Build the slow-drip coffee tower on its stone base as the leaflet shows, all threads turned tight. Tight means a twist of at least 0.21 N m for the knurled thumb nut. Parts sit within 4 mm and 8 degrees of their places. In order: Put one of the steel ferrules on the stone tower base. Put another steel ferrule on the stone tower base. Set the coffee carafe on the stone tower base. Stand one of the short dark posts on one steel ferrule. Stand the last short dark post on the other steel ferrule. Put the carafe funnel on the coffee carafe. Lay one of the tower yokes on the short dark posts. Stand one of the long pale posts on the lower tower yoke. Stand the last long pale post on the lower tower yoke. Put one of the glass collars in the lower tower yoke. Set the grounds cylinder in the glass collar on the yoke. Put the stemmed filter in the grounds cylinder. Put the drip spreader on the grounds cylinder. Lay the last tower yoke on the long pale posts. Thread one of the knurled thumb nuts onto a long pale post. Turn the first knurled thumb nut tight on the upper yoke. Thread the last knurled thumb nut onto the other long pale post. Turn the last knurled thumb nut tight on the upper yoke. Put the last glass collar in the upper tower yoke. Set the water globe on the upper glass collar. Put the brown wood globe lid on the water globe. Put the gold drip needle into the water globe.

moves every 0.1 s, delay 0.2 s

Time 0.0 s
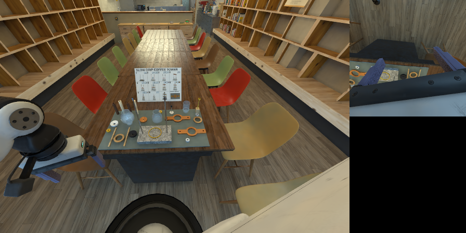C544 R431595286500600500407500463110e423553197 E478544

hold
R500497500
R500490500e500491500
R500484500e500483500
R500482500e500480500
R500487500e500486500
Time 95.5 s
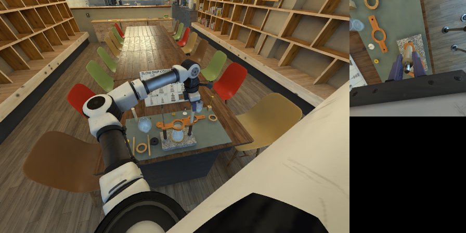C546 R529615373518598503518500402020e445569319 E468546

hold
R499493499
R497482499
R493476500
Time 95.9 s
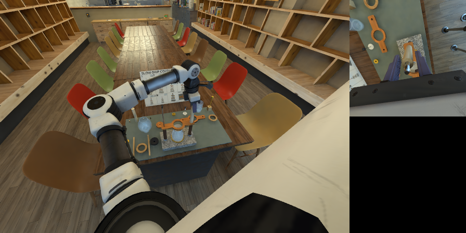C546 R529615373518598503518499402033e445569319 E468546

R489477501501498501500
R479484502500494500507
R465492504500489500500
R452499506500485500500
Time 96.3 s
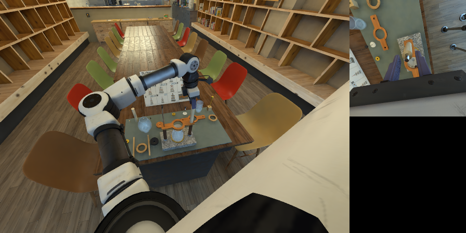C546 R527607373518598503518500402033e444565318 E468546

R447503507500483500500
R447506508500481500500
R449508509500480500500
R452509510500480500500
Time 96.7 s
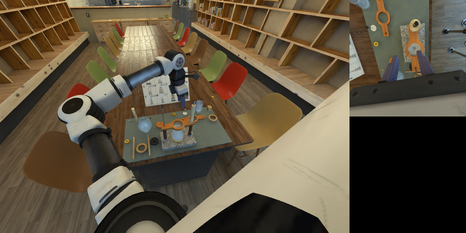C546 R509606375517598507537500407040e434565310 E468546

R455509511500481501500
R457510513500481501500
R458511514500481500500
R459513515500480500500
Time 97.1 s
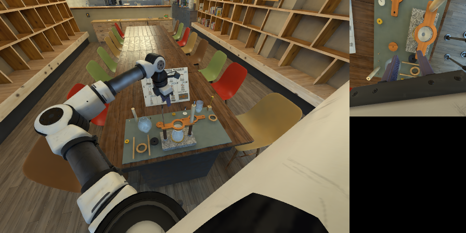C546 R489609379515598511561500421040e425566302 E468546

R461514516500480500500
R462515517500480500500
R463516519500481500500
R464517520500481501500
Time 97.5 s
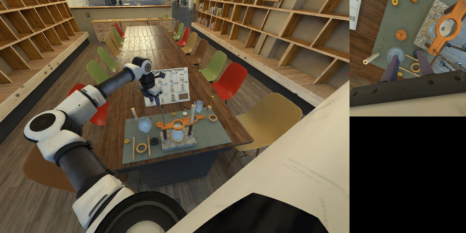C546 R473614385511598514581499441040e422567298 E468546

R464518520500480501500e502510504
R464519521500480500500
R463521522500480500500
R463523523501481501500
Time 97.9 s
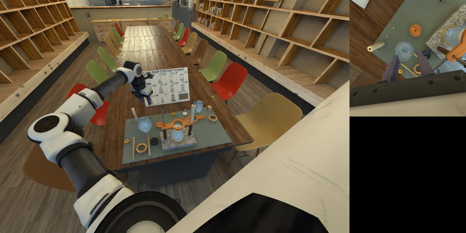C546 R458621393507598516594499465040e422570299 E468546

R462524523501481501500
R461527524501481500500
R460528526500481500500
R465528524500484501500
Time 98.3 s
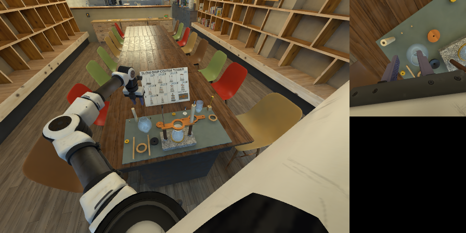C546 R442630403502598517600499492040e425575303 E468546

R473522519501488501500
R483514512501493501500
hold
R499501502
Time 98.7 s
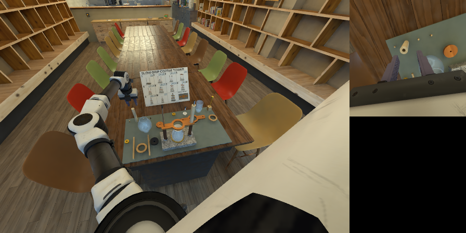C546 R428641412499599517599499515040e433581311 E468546

hold
hold
R500511500
R500521500
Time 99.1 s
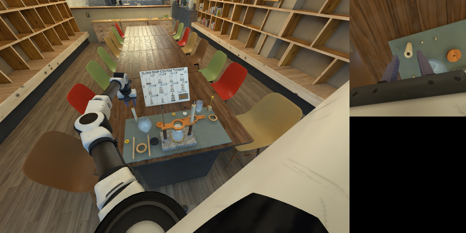C546 R427643413498598518598499518040e435581312 E468546

R500527500
R500525501
R500523500
R501519500
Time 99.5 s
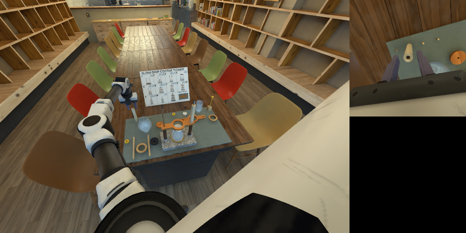C546 R426651413498598517598499518040e435585313 E468546

R500511500
hold
hold
R500500500500500500460
